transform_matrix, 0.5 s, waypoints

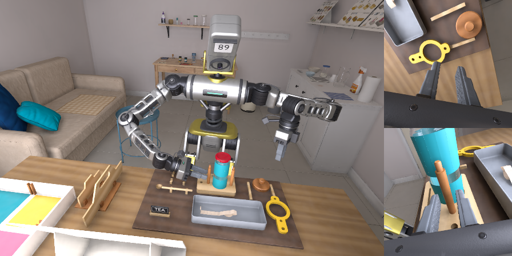R 361 6 81, -10 96 -27, 100 10 0, 26. L 353 299 231, 9 -1 -100, -86 50 -8, 26. Base. Camera 1109 69 720, -87 -15 -48, -19 98 4
right matrix: -0.029 0.995 -0.095 0.361 0.265 0.100 0.959 0.006 0.964 0.002 -0.267 0.081; gripper: 0.026
left matrix: -0.496 -0.864 0.089 0.353 -0.868 0.497 -0.006 0.299 -0.039 -0.080 -0.996 0.231; gripper: 0.026
base: 0.000 0.000 0.000

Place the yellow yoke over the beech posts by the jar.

right matrix: -0.036 0.995 -0.097 0.298 0.273 0.103 0.957 -0.061 0.961 0.008 -0.275 0.090
left matrix: -0.496 -0.864 0.089 0.353 -0.868 0.497 -0.006 0.299 -0.039 -0.081 -0.996 0.231
